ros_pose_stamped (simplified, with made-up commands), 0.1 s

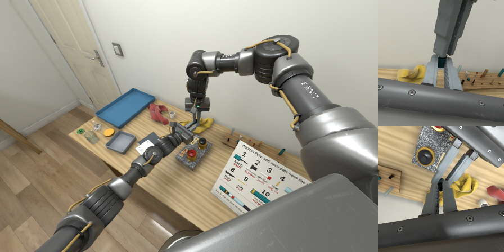R 599 -240 223, 0 0 -100, 33 94 0, 8. L 598 -238 193, 43 -90 0, -90 -43 0, 12. Base. Head -20 48. Camera 124 -27 748, 63 -23 -74, -34 -94 0
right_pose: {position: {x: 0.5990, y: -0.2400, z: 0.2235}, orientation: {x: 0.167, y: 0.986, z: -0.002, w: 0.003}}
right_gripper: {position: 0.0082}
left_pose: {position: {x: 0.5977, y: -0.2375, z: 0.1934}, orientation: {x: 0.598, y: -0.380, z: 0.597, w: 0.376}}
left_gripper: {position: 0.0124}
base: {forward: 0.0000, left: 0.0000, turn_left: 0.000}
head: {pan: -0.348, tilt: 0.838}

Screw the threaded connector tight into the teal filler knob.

right_pose: {position: {x: 0.5992, y: -0.2401, z: 0.2232}, orientation: {x: 0.167, y: 0.986, z: -0.002, w: 0.002}}
right_gripper: {position: 0.0182}
left_pose: {position: {x: 0.5980, y: -0.2371, z: 0.1937}, orientation: {x: 0.598, y: -0.380, z: 0.597, w: 0.375}}
left_gripper: {position: 0.0003}
base: {forward: 0.0001, left: 0.0000, turn_left: 0.000}
